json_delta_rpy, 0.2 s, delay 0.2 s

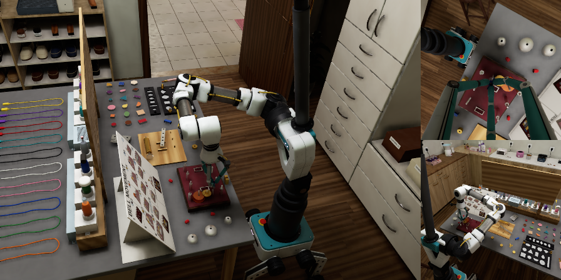R 426 50 114, -11 0 -99, 99 -2 -11, 7, tips 0 -10 198, 9 5 198, -7 5 198. Base. Camera 758 982 1228, -23 -71 -67, -96 26 6

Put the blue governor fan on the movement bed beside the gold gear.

{"arm": {"grip": 0.00, "index": {"index_x": -0.9, "index_y": -1.1, "index_z": -0.5}, "middle": {"middle_x": 1.2, "middle_y": 0.0, "middle_z": 0.3}}}
